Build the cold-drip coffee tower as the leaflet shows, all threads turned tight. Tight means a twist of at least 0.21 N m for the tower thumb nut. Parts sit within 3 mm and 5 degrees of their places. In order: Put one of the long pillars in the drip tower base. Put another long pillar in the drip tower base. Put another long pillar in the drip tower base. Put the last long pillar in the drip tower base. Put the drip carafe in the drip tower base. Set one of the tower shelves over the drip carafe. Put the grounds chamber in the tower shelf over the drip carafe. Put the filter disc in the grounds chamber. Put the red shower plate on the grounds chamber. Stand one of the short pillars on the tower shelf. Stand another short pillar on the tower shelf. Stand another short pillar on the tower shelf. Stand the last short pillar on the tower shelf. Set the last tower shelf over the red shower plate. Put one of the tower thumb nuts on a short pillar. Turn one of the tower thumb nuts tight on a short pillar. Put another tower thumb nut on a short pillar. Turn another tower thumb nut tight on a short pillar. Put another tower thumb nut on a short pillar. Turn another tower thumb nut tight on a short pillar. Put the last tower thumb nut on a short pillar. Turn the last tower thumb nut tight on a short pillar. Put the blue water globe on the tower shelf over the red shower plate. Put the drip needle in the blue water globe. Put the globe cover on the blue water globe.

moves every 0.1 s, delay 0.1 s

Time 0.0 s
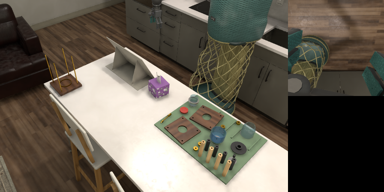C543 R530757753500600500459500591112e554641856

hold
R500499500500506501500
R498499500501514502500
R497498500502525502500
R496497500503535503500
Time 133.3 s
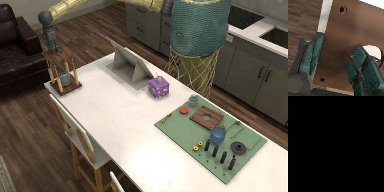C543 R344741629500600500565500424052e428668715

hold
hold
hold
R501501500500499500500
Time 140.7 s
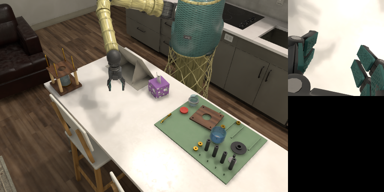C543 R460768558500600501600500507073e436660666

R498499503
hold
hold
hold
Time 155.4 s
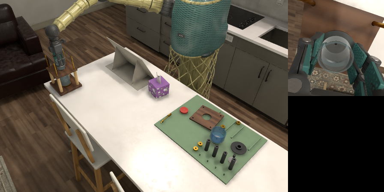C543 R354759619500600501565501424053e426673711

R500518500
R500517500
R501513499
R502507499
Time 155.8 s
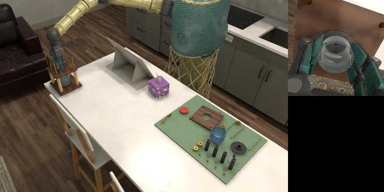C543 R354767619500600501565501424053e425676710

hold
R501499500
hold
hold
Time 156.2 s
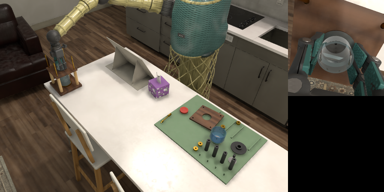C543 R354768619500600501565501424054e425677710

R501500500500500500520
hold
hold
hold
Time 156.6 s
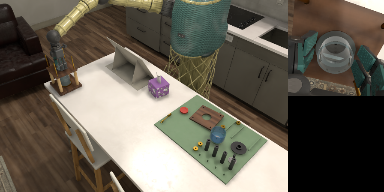C543 R354768619500600501565501424074e425678710

R501493500
R501481500
R501469500
R502459500
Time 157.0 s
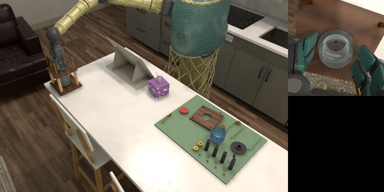C543 R354763619500600501565501424074e425676711

R506460493500501502460
R514471482498502503460
R522488470496503505463
R528504460495505507500e507486488
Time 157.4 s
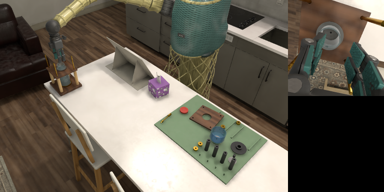C543 R358748613497600499563501423036e427668712

R532514455495506508500
R534514453494506509500
R532513456494505508500
R528511462494505507500
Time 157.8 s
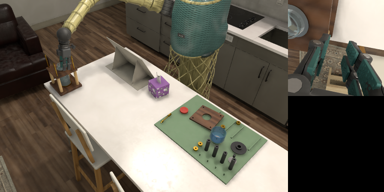C543 R371754594484598492556502417032e431663704

R522510471495504505500
R516507479497502504500
R509503488498502502500
hold
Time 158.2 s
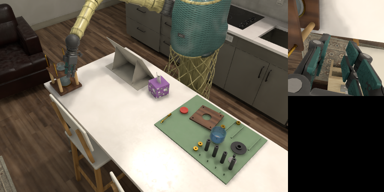C543 R380758582476596487552502415032e434661696

R501500500
hold
hold
hold
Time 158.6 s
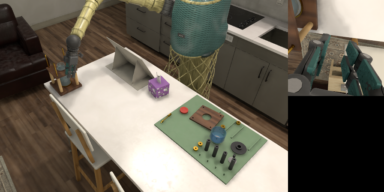C543 R380758582476596487551501414032e434661695

hold
B500500505
B500500515
B500500527
R502499496 B500500537
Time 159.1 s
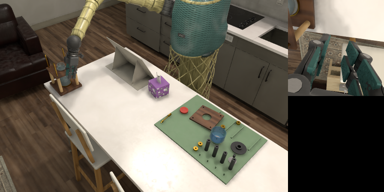C543 R383758577476596486553500415032e434661692

R503499496500499501500 B500500546
B500500554
B500500562
R501499499 B500500568
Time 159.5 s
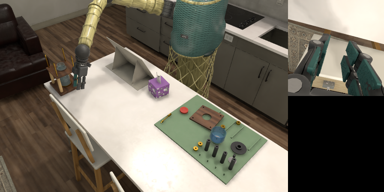C543 R404758547478596482565501424032e439661669

B500500573
R503499499 B500500576
B500500578
B500500577
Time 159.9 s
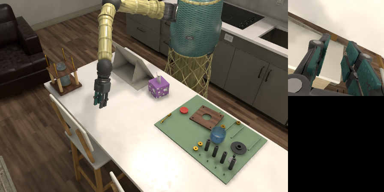C543 R445758507483596478580501440032e453661633

B500500575
B500500572
B500500568
R500499501 B500500562
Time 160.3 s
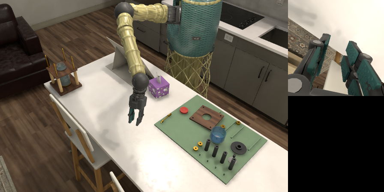C543 R497758476488596475592501460032e475660601

B500500554
R499499501 B500500545
R498499501 B500500535
R498500501 B500500525
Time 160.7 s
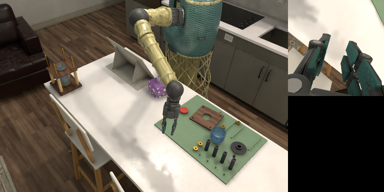C543 R539758462492596473597501476032e496660581

B500500515
R498499502
hold
R499499501
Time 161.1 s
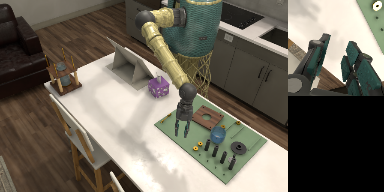C543 R551758459494596473598501481032e502660575

hold
hold
hold
hold
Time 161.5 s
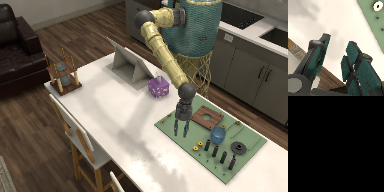C543 R551758459494596473598501481032e502660576

R511502499498501500500
R524506498495503501500
R539510496492504502500
R550511495490505503500
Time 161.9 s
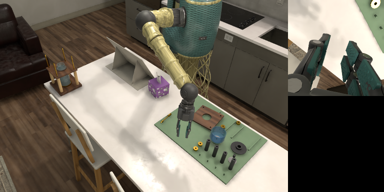C543 R555760458493595469598500479032e505660574

R555512495490506503500
R555513494489507503500
R555514494489507503500
R556513494489506504500
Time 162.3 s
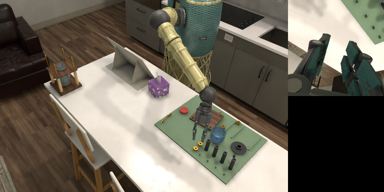C543 R578765456486589456595501470032e526657569

R556513494489506504500
R556513494489506504500
R555513494489506504500
R554513495490506504500
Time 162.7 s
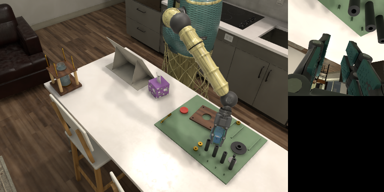C543 R602772453476580445592501461032e554660565

R549512496493504503500
R542510496495502502500
R529507497497502502500
R519505498498501501500e522511502
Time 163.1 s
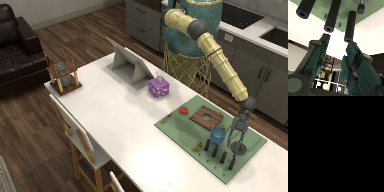C543 R624777451469572438589500455032e577670564

R509502499
hold
hold
hold
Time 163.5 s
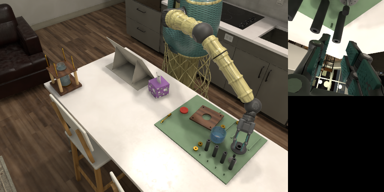C543 R629779450468571437589500454032e583673565

hold
hold
R501506500
R500513500
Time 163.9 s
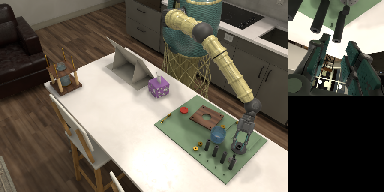C543 R629779450468571437589500454032e582672565

R500521500
R501525500
R501525501
R500520500
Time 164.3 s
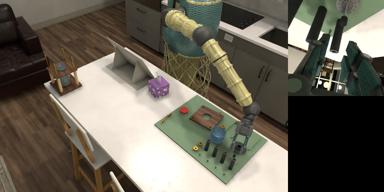C543 R629787450468571437589500454032e584678563

R500515500
R500510500
R500505501
hold
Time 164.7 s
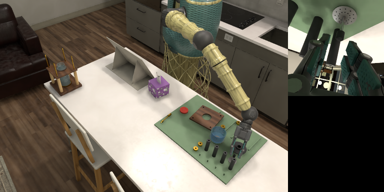C543 R629795450468571437589500454032e585684562

hold
R500500500500500500468
R501500500
hold
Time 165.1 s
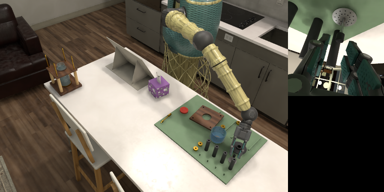C543 R629795450468571437589500454032e585684562

hold
hold
hold
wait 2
R500487500
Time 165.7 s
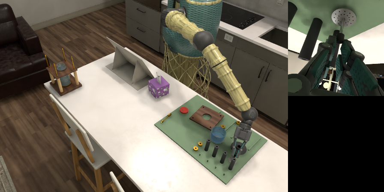C543 R629795450468571437589500454012e585684562

R500474501
R499461501
R498455501500501500500
R489451502500503500500
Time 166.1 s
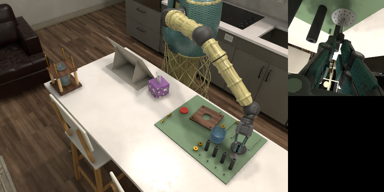C543 R629782450468571437589500454012e583677564

R477453506500506500500e485463508
R462462509500511500500e481466508
R449473511501515500500e477473506
R442484512501516500500
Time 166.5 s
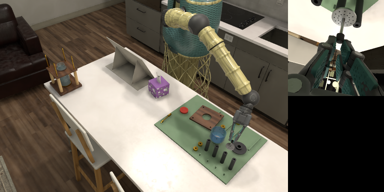C543 R616764453461570441583500444012e576661567

R439490513501517500500
R439492513500518500500
R439492514500518500500
R439492514501517501500
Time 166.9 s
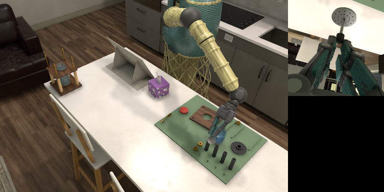C543 R590759459448571453566499425012e564653569

R439492514501517501500
R439492513500518500500
R438492513500518500500
R439492514501517500500e474493504
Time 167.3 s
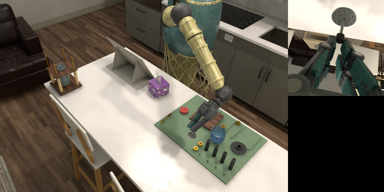C543 R564755465437571468545499411012e551648571

R439492514501517500500
R440492514500518501500
R439492514500518501500
R440491513500517500500
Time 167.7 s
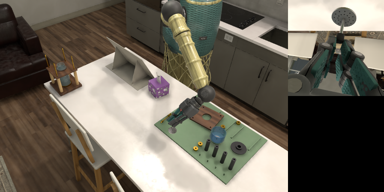C543 R537751471431571485521500402012e539645573

R440491513500517500500
R441491514500517500500
R441491514501516501500
R441491514501514501500
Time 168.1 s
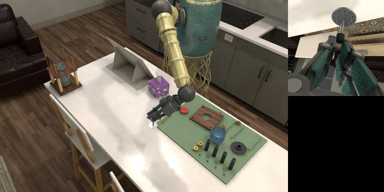C543 R510747476430571503495500400012e525645575

R442491513500512500500
R448492512499508500500
R455492511500505501500
R468494508
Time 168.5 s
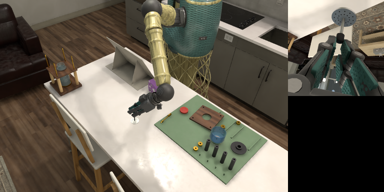C543 R486744482431571514480500402012e512646579

R480496505500501501500
R491498502
R498498501500500500500
hold
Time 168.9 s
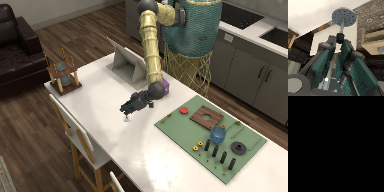C543 R478743484431571515478500402012e507646581

hold
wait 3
R502500500
hold
R501499500
